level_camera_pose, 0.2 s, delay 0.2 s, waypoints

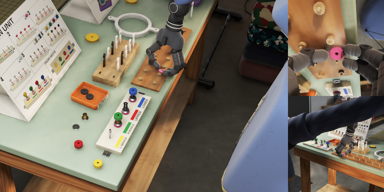R 137 1193 1389, -16 96 -23, 79 -1 -61, 27, tips 0 -26 159, 15 23 160, -15 24 160. Base. Camera 2071, 4 69 72, 100 -6 0
R534798597484596477579499439027t500500500i500500500m500500500 B500500500

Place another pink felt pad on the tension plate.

R534798597484596477579499439024t500504500i500498500m500498500
